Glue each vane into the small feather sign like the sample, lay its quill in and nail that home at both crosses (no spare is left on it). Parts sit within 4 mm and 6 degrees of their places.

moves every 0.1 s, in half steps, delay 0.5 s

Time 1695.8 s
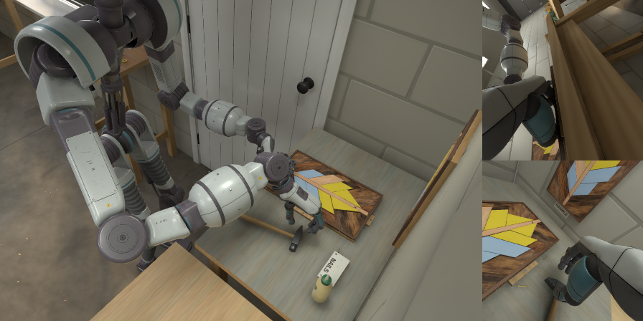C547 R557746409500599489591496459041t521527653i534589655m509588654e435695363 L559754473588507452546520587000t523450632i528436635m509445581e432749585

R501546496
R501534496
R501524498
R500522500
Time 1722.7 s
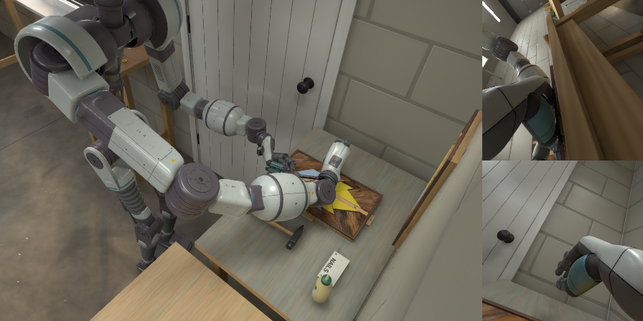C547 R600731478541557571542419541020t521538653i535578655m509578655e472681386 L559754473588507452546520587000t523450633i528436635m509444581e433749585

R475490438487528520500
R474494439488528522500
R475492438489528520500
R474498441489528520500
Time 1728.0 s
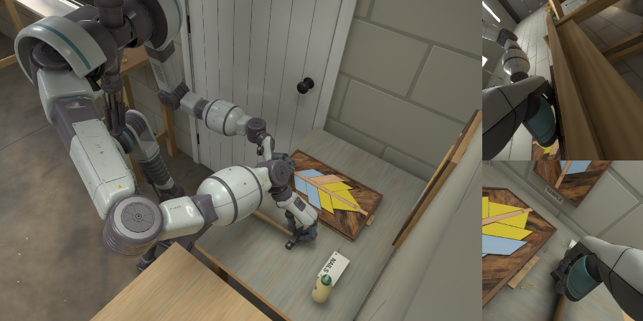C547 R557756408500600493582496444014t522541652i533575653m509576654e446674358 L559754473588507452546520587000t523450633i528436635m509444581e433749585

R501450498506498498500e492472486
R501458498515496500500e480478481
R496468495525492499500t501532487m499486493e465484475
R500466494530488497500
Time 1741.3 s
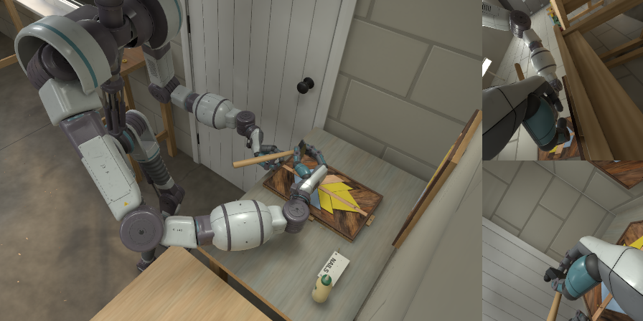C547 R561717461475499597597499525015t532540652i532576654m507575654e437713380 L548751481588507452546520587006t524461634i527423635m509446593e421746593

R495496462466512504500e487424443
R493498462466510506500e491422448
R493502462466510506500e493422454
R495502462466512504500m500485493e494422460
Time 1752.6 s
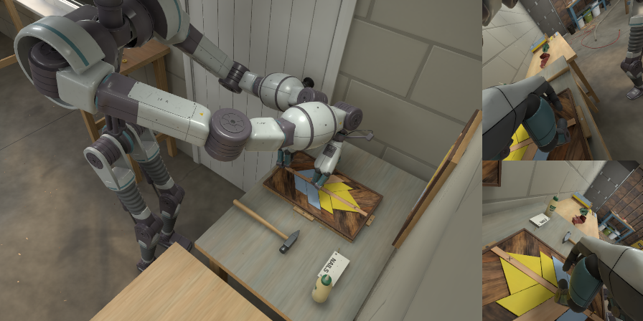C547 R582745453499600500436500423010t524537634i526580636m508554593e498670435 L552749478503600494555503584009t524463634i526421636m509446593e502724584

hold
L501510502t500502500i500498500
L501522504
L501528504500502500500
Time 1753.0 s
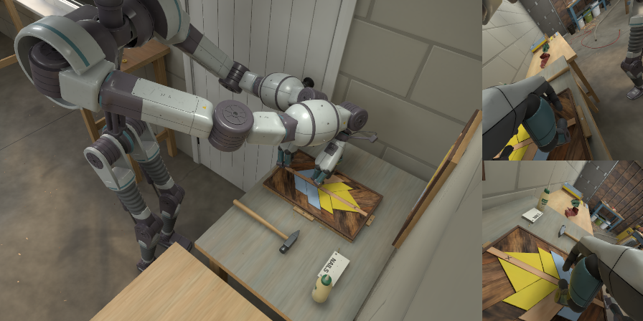C547 R583746455500600500430500428010t524537634i526580636m508554593e498670439 L552749478503600494555503584009t524463634i526421636m509446593e502724584

L503526503
L502522501
L500518500
L498514501
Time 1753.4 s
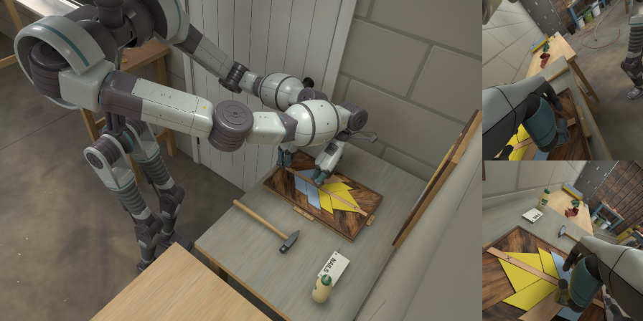C547 R583746455500600500430500428010t524537634i526580636m508554593e498670439 L552750478503600494555503584010t524464634i526420636m509446593e502725584

L500514500
L500510500
hold
hold
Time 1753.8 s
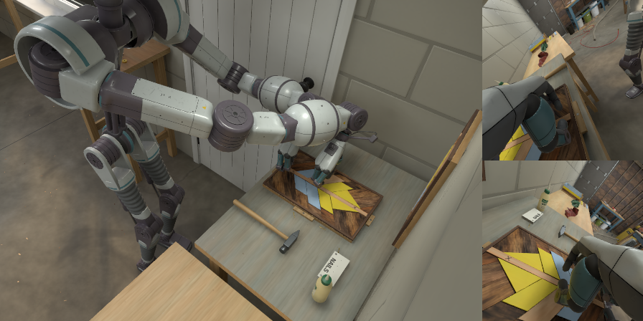C547 R583746455500600500430500428010t524537634i526580636m508554593e498670439 L553755479503600494555503583012t524465634i526419636m509446593e500726584

Lt500498500i500501500
Lt500495500i500505500
Lt500494500
Li501505500
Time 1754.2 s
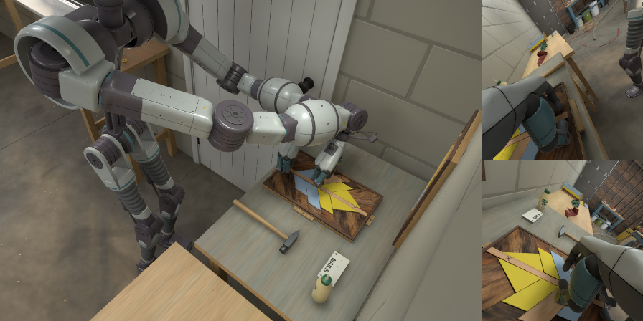C547 R583746455500600500430500428010t524537634i526580636m508554593e498670439 L553758479503600494555503583012t524465634i526419636m509446593e500726584

Li501505500
Li500505500
Lt500502500i500505500
Li500505500
Lt500499499i500501499
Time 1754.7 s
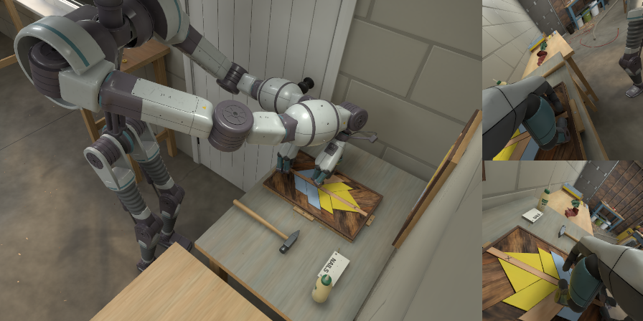C547 R583746455500600500430500428010t524537634i526580636m508554593e498670439 L553758479503600494555503583004t524459634i526424636m509446593e500726584

Lt501496498i501503498m500500498
Lt501493497i501505496m500501496
Lt501493497i501507496
Lm500500496
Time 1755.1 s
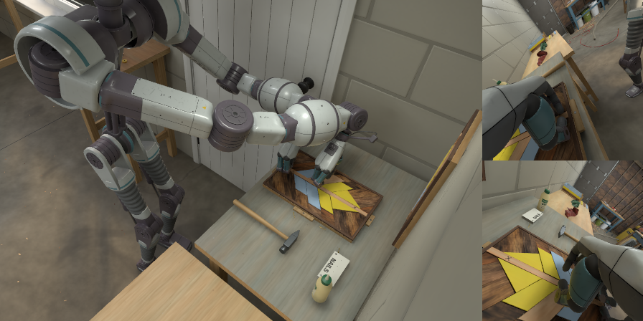C547 R583746455500600500430500428010t524537634i526580636m508554593e498670439 L552758479503600494555503583002t524460634i527429636m509446593e500726584

Lt501492497m500500496
Lm500500496
Lm500500496
hold
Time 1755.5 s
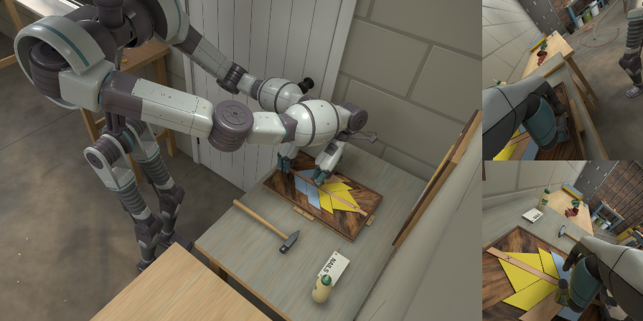C547 R583746455500600500430500428010t524537634i526580636m508554593e498670439 L552758479503600494555503583000t524459633i527429636m509447590e500726584

Lm500500496
hold
Lm500499497
L500498500
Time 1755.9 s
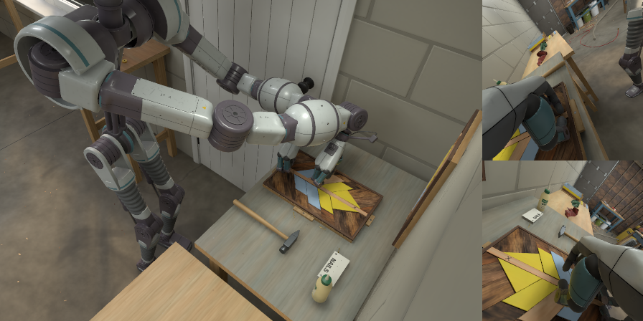C547 R583746455500600500430500428010t524537634i526580636m508554593e498670439 L552758479503600494555503583000t524458633i527429636m509447585e500726584

L499494498
L499492498m500499498
L497492497
L497492497
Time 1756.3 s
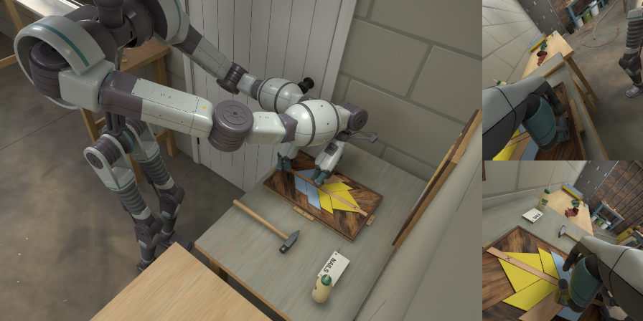C547 R583746455500600500430500428010t524537634i526580636m508554593e498670439 L552758479503600494555503583001t524458633i527429636m509446581e500726584

L497492497
hold
hold
hold
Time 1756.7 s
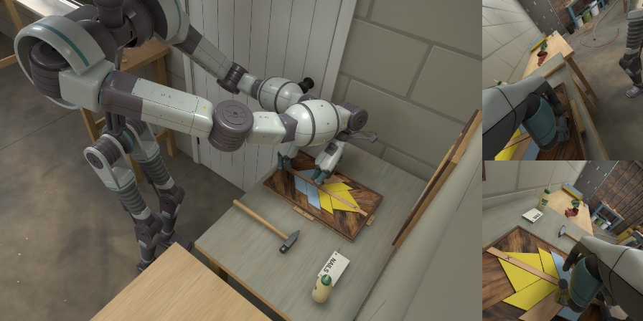C547 R583746455500600500430500428010t524537634i526580636m508554593e498670439 L552756479504600494555503583001t524458633i527429636m509445578e500726584

R500514500501502502500
R498526501
R497532503502502501500
R499528502502502501500
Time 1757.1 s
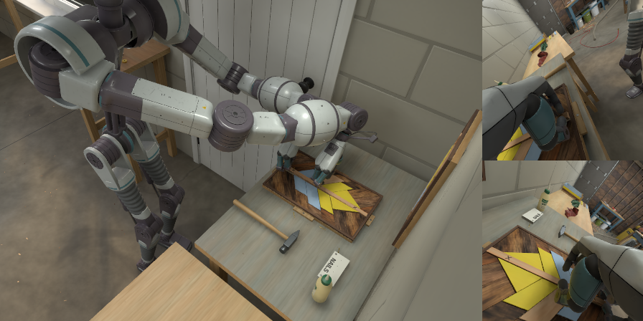C547 R583746455500600500430500428010t524537634i526580636m508554593e498670439 L552755478504600494555503583001t524458633i527429636m509445578e501726584

R500520500
R500514500
R500514500500500500500
R500514500
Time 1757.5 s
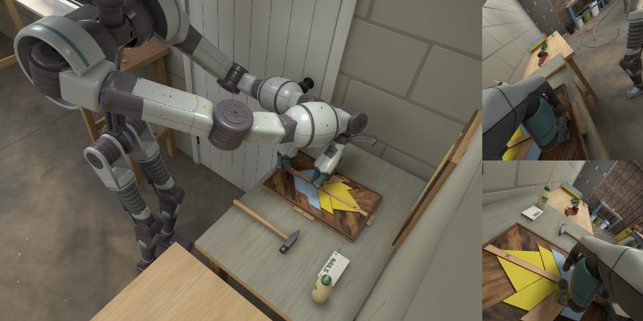C547 R583750455499600501429500429010t524537634i526580636m508554593e498672442 L552756478503600494555503583001t524458633i527429636m509445578e500726584

hold
R500502500
hold
hold
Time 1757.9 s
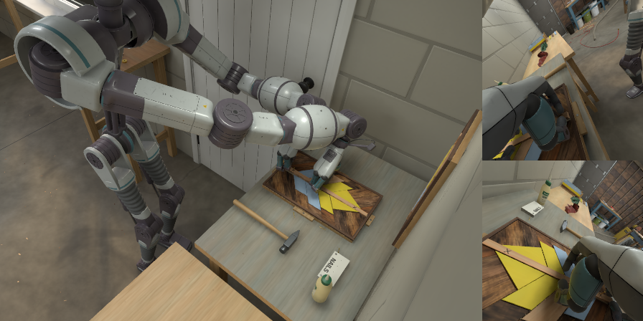C547 R583754455498600502429500430010t524537634i526580636m508554593e498673446 L552755478503600494555503583001t524458633i527429636m509445578e501726584

Rt500504500i500496500
Rt500505500i500495500
Rt500505500i500495500
Ri501495500
Rt500502500i501495500
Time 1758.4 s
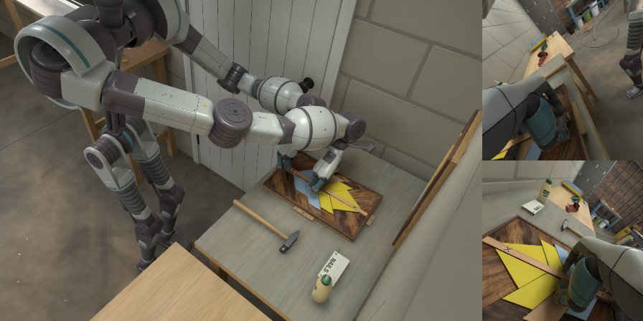C547 R583755455498600502429500430010t524537634i526580636m508554593e498673446 L552755478503600494555503583001t524458633i527429636m509445578e501726584

Rt500503500i500500499
Rt500503500
Rt500504499
Rt500501498i500496499
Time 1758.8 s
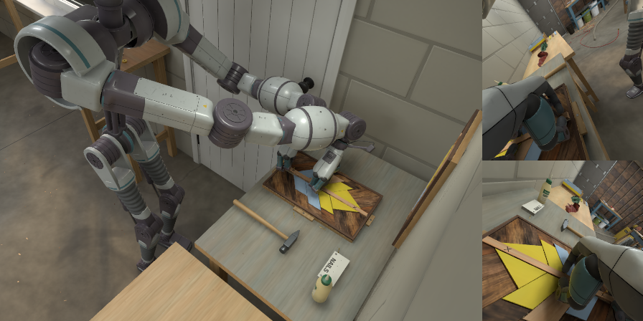C547 R583755455498600502429500430002t524542634i527574636m508554593e498673446 L552755478503600494555503583001t524458633i527429636m509445578e501726584

Rt501506496i502490496m500500497
Rt502511494i503486494m500499496
Rt502513493i503486493m501500496
Ri502486493m501500496
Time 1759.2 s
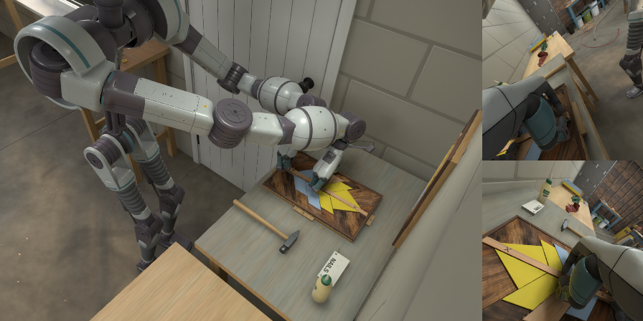C547 R583755455498600502429500430000t524545634i527575635m508554593e498673446 L552755478503600494555503583001t524458633i527429636m509445578e500726584

Rm500500496
Rm500500496
Rm500500496
hold
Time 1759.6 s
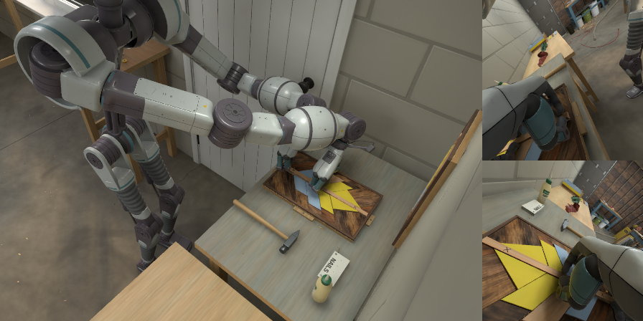C547 R582755455498600502429500430000t525544633i528573636m508554589e498673446 L552755478504600494555503583001t524458633i527429636m509445578e501726584

Rm500500496
hold
Lt501496498i501504498
Rm500502498 Lt499500500i500501500
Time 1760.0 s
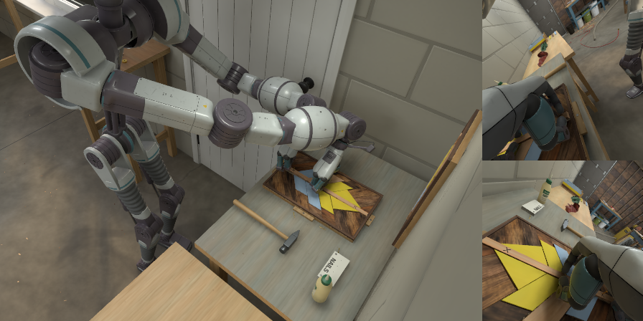C547 R583755455498600502429500430000t524544633i527573636m509554584e498673446 L552755478503600494555503583001t524458633i527429636m509445578e500726584

Lt500501500i500499500
hold
Lt500502500i500498500
Lt500504500i499494500m500501506
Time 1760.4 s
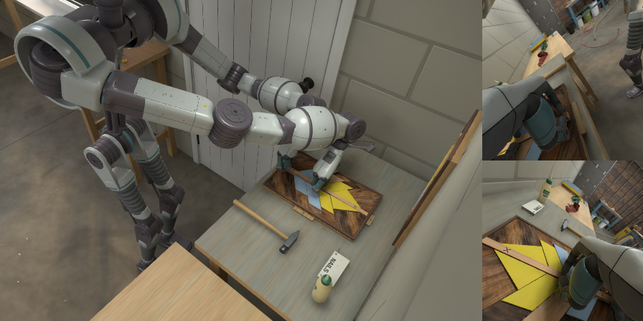C547 R583755455498600502429500430000t524544633i527573636m509555579e498673446 L552755478503600494555503583001t524459633i527429636m509445578e500726584

Lm500502509
Lt500501500m500501511
Li500498499m500500508
hold
Lm500499503
hold
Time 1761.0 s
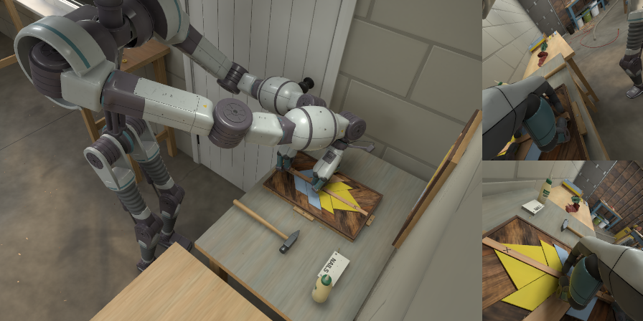C547 R583755455498600502429500430001t524544634i527573636m509556578e498673446 L552755478503600494555503583007t524462633i526424636m509446584e500726584

hold
L484494515
L467490529
R500500500 L463488538500498500500
L472488540500492500500
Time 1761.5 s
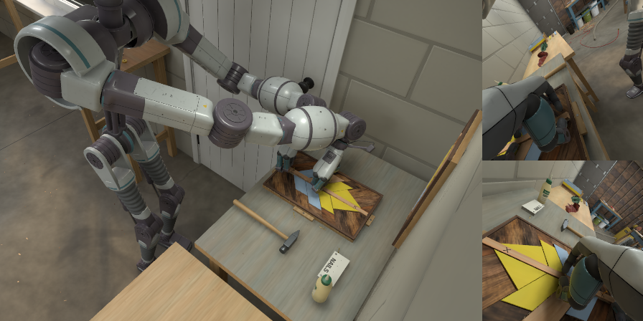C547 R583755455498600502429500430001t524544634i527573636m509556578e498673446 L552755478503600494555503583008t524462633i526422635m509446592e501726584

L488486543501480502500
L500486548501470504500
L505484553501464504500
L508484554501462504500e460498549
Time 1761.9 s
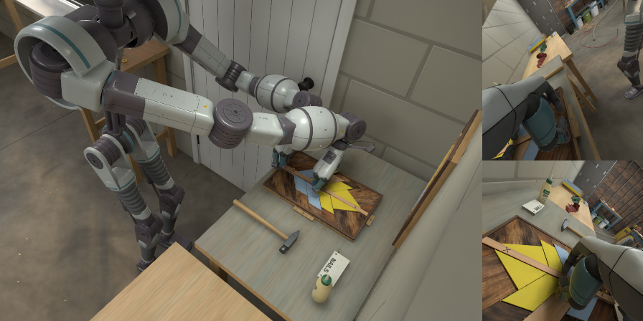C547 R583755455498600502429500430001t524544634i527573636m509556578e498673446 L547754483504600494555503584008t524462633i526422635m509445593e497726590

L508484556501462502500e460498547
L508482554501464502500e460494547
L508482554503464503500
L508482554503462503500
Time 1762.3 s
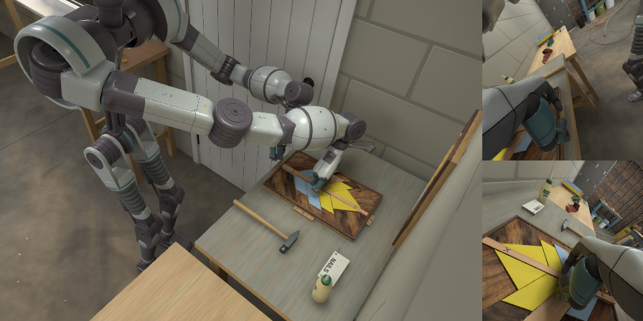C547 R583755455498600502429500430001t524544634i527573636m509556578e498673447 L545750493503600496537503593008t524462633i526422635m509445593e490724602

L506486555501462502500
L508484554501462502500
L510482553502464501500e462496532
L507484550502466501500
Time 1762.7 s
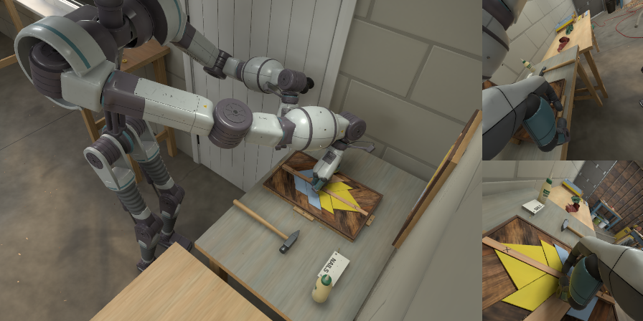C547 R583755455498600502429500430001t524544634i527573636m509556578e498673447 L547746505502600498510502599008t524462633i526422635m509445593e482723612

L506488542503472503500
L505490530502478501500
L503496516
L499500504500496500500
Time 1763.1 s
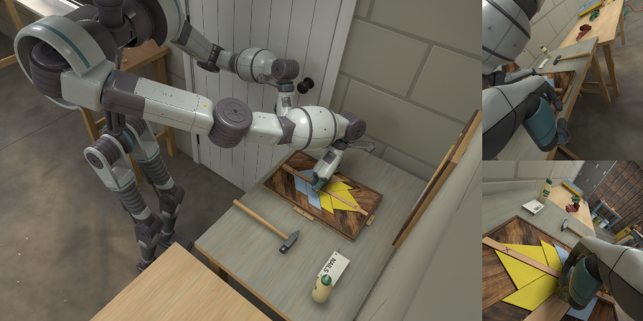C547 R583755455498600502429500430001t524544634i527573636m509556578e498673447 L549743517501600499482501598008t524462633i526422635m509445593e473722620

L500500500
hold
hold
R500494500
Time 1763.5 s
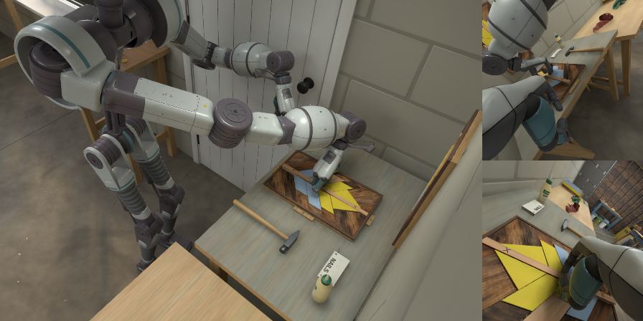C547 R583755455498600502429500430001t524544634i527573636m509556578e498673446 L549741524499600500466500594008t524462633i526422635m509445593e468721624

R500490500
R500488500
R500488500
R500484500
R500480500
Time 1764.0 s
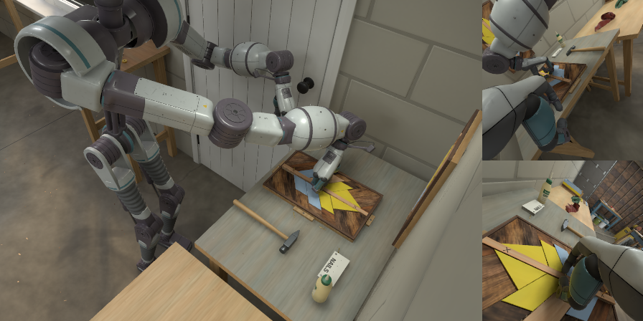C547 R583755455498600502429500430001t524544634i527573636m509556578e498673446 L549741524499600500465500594008t524462633i526422635m509445593e468721624

R500480500
R500480500
hold
hold
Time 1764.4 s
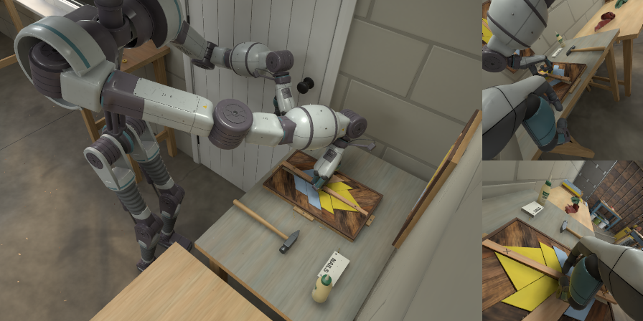C547 R583752455498600502429500430001t524544634i527573636m509556578e498672444 L549741524499600500465500594008t524462633i526422635m509445593e468721624

hold
hold
R500498500500490500500e501492489
R500498500500480500500e499492475
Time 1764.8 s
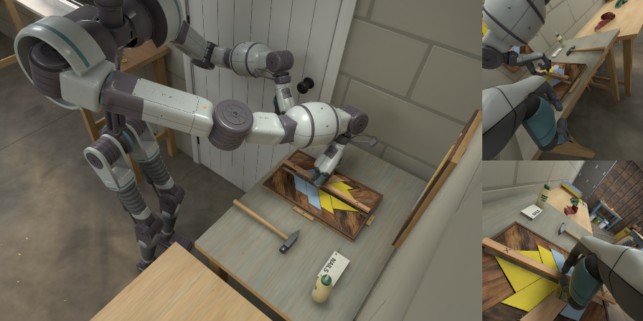C547 R583748455498600502429500430001t524544634i527573636m509556578e498671442 L549741524499600500465500594008t524462633i526422635m509445593e468721624

R501498498500472500500
R501502498501466502500
R501498498500464500500
R502496499500464500500
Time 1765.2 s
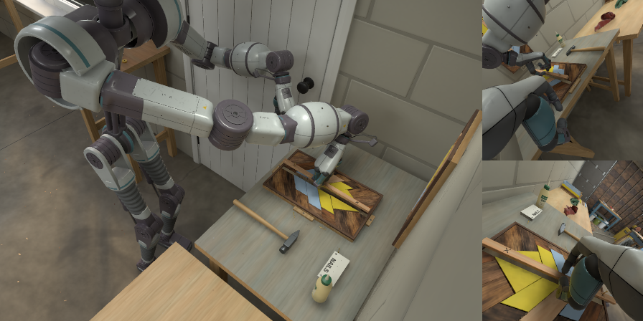C547 R583748455498600502431500428001t524544634i527573636m509556578e498671441 L549741524499600500465500594008t524462633i526422635m509445593e468721624

R501498498500464500500
R502498499502464499500
R502498499502464499500
R501498498500464500500e494484460
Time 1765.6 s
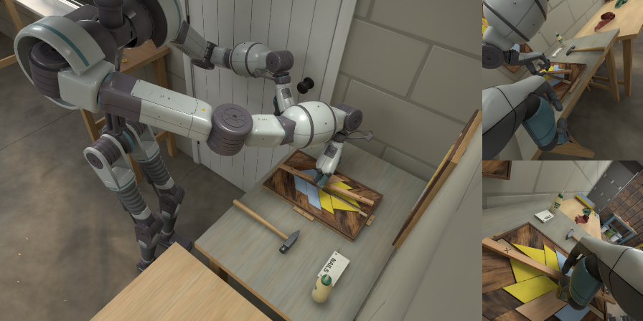C547 R583748455497600501450499413001t524544634i527573636m509556578e497670434 L549741524499600500465500594008t524462633i526422635m509445593e468721624

R502498499500464500500
R501498498500464500500
R502498499502462499500
R501500498502464499500
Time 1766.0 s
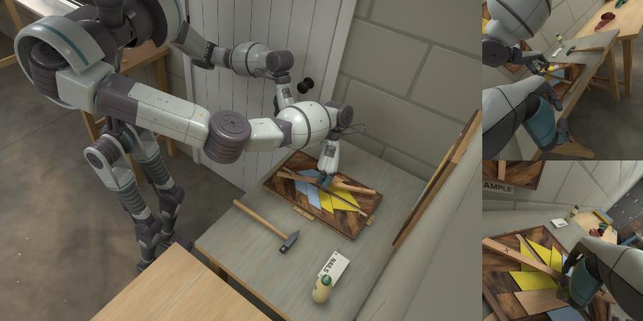C547 R584748454497600500475499403001t524544634i527573636m509556578e496669425 L549741524499600500465500594008t524462633i526422635m509445593e468721624

R502500499500464500500e491482463
R501500498500464500500
R502498499500464500500
R501498498502464499500
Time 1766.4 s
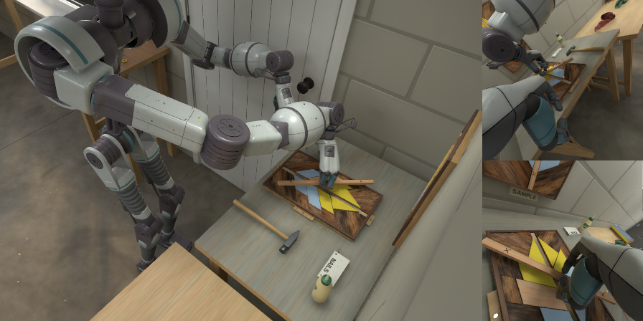C547 R584747454497600499503499400001t524544634i527573636m509556578e495666417 L549741524499600500465500594008t524462633i526422635m509445593e468721624

R502498499502464499500
R501500498501464498500e487482464
R501500498499464498500
R501500498500464500500
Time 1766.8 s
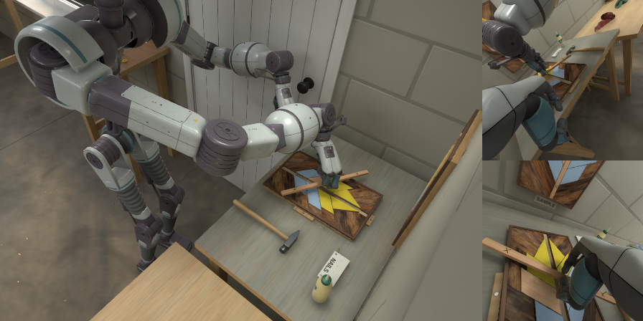C547 R584747454497600498529499404001t524544634i527573636m509556578e493663410 L549741524499600500466500594008t524462633i526422635m509445593e468721624

R500502500502464499500
R499500498502464499500
R501498498499464496500e484482467
R501500498498464494500
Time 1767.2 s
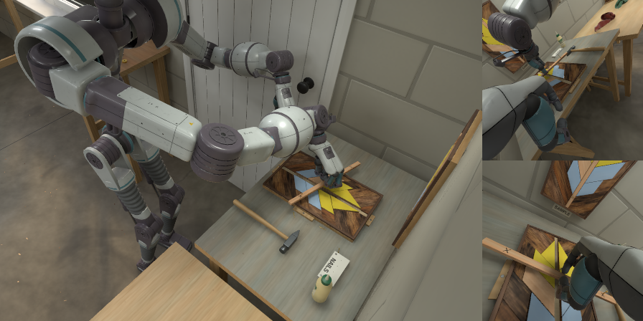C547 R585747453498600497554498416001t524544634i527573636m509556578e490659402 L549741524499600500465500594008t524462633i526422635m509445593e468721624

R500502500498464494500
R499504498499464496500
R501500498500464494500e482488466
R501500498500464494500
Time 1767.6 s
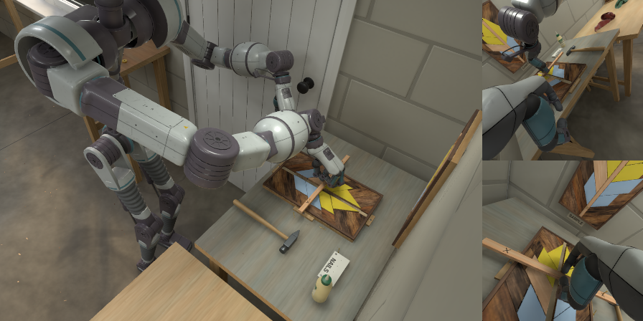C547 R585747453500600496575498434001t524544634i527573636m509556578e487657395 L549741524499600500465500594008t524462633i526422635m509445593e468721624

R499502498500464494500
R499502498500464494500
R501502496503464495500e479490471
R501502496503464495500
